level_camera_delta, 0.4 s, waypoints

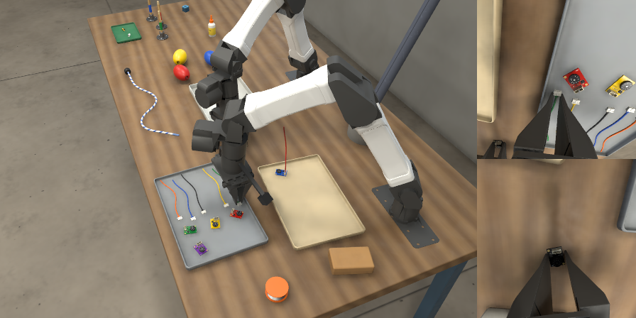R -4 822 956, 6 99 -9, -79 0 -61, 25. L -14 817 730, -8 99 15, -90 0 -44, 11. Camera 834, -1 68 73, 100 2 0

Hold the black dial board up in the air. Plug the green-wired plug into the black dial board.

R501499501501500499491 L502498500500500499496
